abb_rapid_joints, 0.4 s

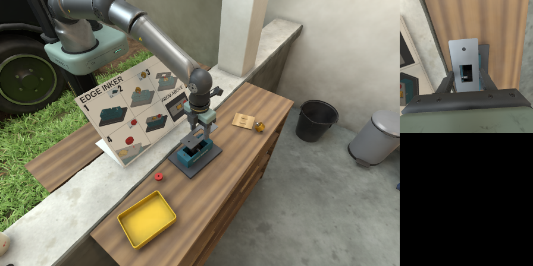R joints 5 71 10 48 -11 61 -80, 745 -16 106, 0 0 -100, 99 -11 0, 57. Torso joints 566. Base. Camera 1079 -460 732, -40 53 -75, 80 60 0
MoveAbsJ [5.4,70.8,10.2,48.3,-11.0,61.5,-80.4], vmax, fine, tool0;
g_MoveTo 57.0;
Set_torso [565.5];
Set_base [0.0,0.0,0.0];

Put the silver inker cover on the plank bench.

MoveAbsJ [-1.7,68.4,10.7,54.1,-11.7,58.5,-75.7], vmax, fine, tool0;
g_MoveTo 47.0;
